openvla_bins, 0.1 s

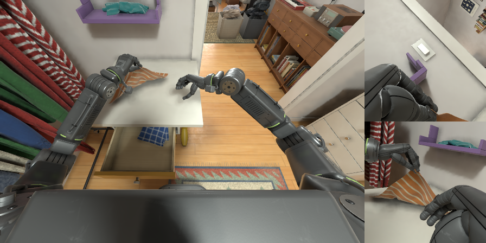R -3 -123 510, -62 49 61, -50 -85 18, 40, tips 12 13 105, 17 65 105, 3 66 105, -11 66 102, -23 68 92. L -194 -250 549, 29 -26 92, -24 91 33, 0, tips 11 -35 106, 18 -41 105, 4 -42 107, -11 -38 103, -23 -40 92. Base. Head 0 57. Camera 1330, 0 -54 -84

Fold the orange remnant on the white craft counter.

128 128 128 128 128 128 127 128 128 128 128 128 128 128 128 128 128 128 128 128 128 128 128 127 127 128 128 128 0 128 128 128 128 128 128 128 128 128 128 128 128 128 128 128 128 128 128 128 128
